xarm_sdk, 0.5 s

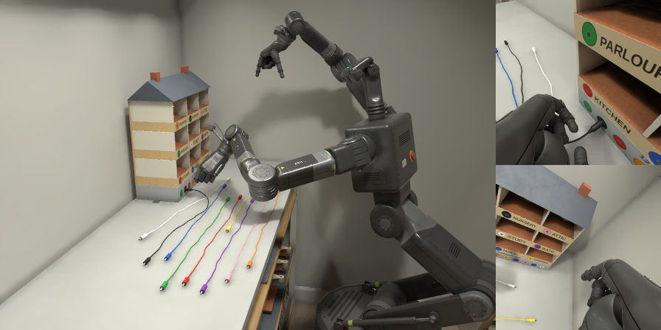R 497 84 447, 0 0 -100, 100 0 0, 72, tips 15 -12 123, 15 106 124, 6 44 74, -10 40 66, -21 39 60. L 616 389 62, 52 -6 -85, 8 -99 12, 10, tips 17 -29 106, 17 -66 108, 7 -43 71, -10 -40 62, -22 -39 56. Base. Camera -411 1553 602, 54 -79 -30, -82 -57 -1
right.set_servo_cartesian([497.2, 83.5, 447.0, -179.9, 0.1, 90.0])
right.set_gripper_position(637)
right.move_thumb(15.1, -12.3, 123.0)
right.move_index(15.4, 105.5, 123.8)
right.move_middle(6.0, 43.8, 74.4)
right.move_ring(-9.7, 40.2, 66.2)
right.move_little(-21.4, 39.2, 59.9)
left.set_servo_cartesian([615.6, 389.5, 62.1, 171.7, -30.8, 9.0])
left.set_gripper_position(89)
left.move_thumb(16.5, -29.3, 106.2)
left.move_index(17.4, -65.5, 107.8)
left.move_middle(6.5, -43.1, 71.4)
left.move_ring(-10.1, -40.2, 62.2)
left.move_little(-21.7, -39.3, 55.8)
base.move(0.0, 0.0, 0.0)

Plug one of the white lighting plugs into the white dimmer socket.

right.set_servo_cartesian([497.5, 83.0, 446.9, -179.9, 0.1, 90.0])
right.set_gripper_position(636)
right.move_thumb(14.9, -12.0, 123.1)
right.move_index(15.4, 105.6, 124.1)
right.move_middle(5.9, 43.7, 74.9)
right.move_ring(-9.8, 40.4, 66.3)
right.move_little(-21.0, 39.4, 60.4)
left.set_servo_cartesian([565.3, 314.3, 90.2, 176.3, -31.1, -25.5])
left.set_gripper_position(96)
left.move_thumb(17.4, -28.3, 106.2)
left.move_index(17.1, -65.4, 107.7)
left.move_middle(6.6, -43.2, 74.2)
left.move_ring(-10.0, -40.6, 65.7)
left.move_little(-21.3, -39.0, 59.9)
base.move(0.1, 0.0, 0.0)
